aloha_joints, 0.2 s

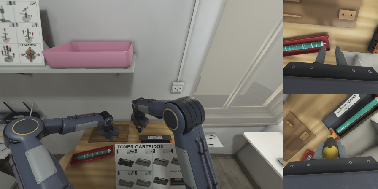R joints -39 51 -17 82 -5 58 65, 494 12 210, 0 -1 -100, -57 -82 1, 32. L joints 35 50 47 104 -66 62 -133, 464 213 128, 0 0 -100, 1 -100 0, 26. Torso joints 592. Base. Camera 60 1 822, 81 0 -59, 0 -100 0
[0.603, 0.872, 0.823, 1.808, -1.158, 1.086, -2.318, 0.24, -0.681, 0.889, -0.303, 1.428, -0.094, 1.016, 1.129, 0.29, 0.592, 0.000, 0.000, 0.000]

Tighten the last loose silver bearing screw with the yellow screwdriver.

[0.603, 0.872, 0.823, 1.808, -1.157, 1.087, -2.319, 0.24, -0.759, 0.913, -0.431, 1.436, 0.022, 0.999, 1.563, 0.00, 0.592, 0.000, 0.000, 0.000]
